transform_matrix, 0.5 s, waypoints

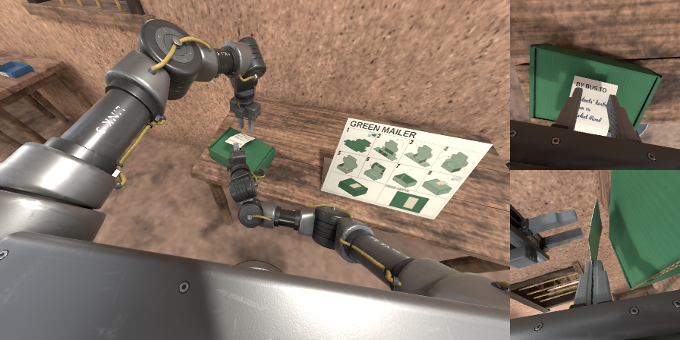R 572 149 146, 94 32 -13, -13 -2 -99, 0. L 670 125 162, 0 0 -100, -42 -91 0, 36. Base. Head 8 55. Camera 122 10 651, 57 8 -82, 14 -99 0
right matrix: 0.316 -0.133 0.939 0.572 -0.948 -0.021 0.317 0.149 -0.023 -0.991 -0.133 0.146; gripper: 0.000
left matrix: 0.908 -0.419 0.000 0.670 -0.419 -0.908 -0.001 0.125 0.000 0.001 -1.000 0.162; gripper: 0.036
base: 0.000 0.000 0.000
head: 0.141 0.959

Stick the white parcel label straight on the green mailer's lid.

right matrix: 0.300 -0.125 0.946 0.571 -0.954 -0.017 0.300 0.151 -0.022 -0.992 -0.125 0.109
left matrix: 0.908 -0.419 0.000 0.673 -0.419 -0.908 -0.001 0.126 0.000 0.001 -1.000 0.112
head: 0.138 0.958
